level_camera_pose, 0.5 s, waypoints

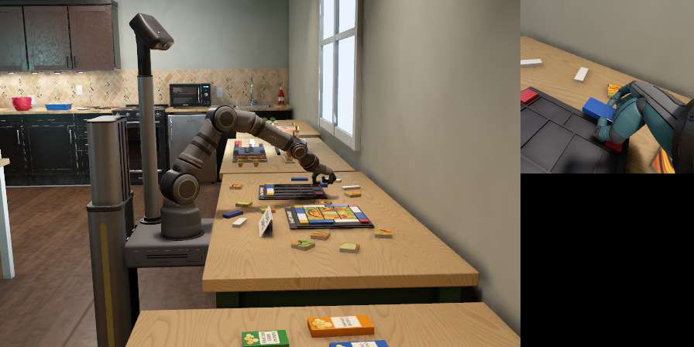R 237 430 1988, 1 87 50, 100 0 -2, 12, tips 14 22 90, 14 57 91, 5 37 56. Base. Camera 476, 0 19 98, 100 1 0
R559607747501587550600500498012t500500500i500500500m500500500 B500500500

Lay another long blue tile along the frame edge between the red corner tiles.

R555612753501587550600500499000t500503499i501497499
